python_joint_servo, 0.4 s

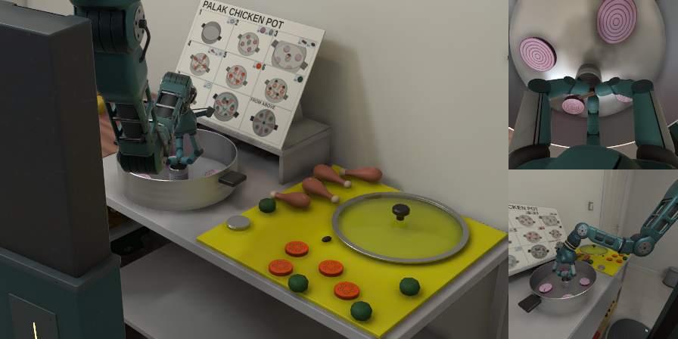R joints -22 18 89 10 -68 165, 506 188 60, 0 0 -100, -81 -59 0, 12, tips 0 -16 136, 10 6 136, -13 7 137. Torso joints 781. Base. Camera -947 -932 978, 76 47 -46, 53 -85 1
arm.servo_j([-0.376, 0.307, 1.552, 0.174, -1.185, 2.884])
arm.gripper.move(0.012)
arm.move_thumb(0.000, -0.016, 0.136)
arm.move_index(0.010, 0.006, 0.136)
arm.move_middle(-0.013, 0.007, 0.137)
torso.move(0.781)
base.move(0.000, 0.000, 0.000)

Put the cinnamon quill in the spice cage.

arm.servo_j([-0.377, 0.300, 1.512, 0.178, -1.136, 2.874])
arm.gripper.move(0.010)
arm.move_middle(-0.013, 0.007, 0.136)
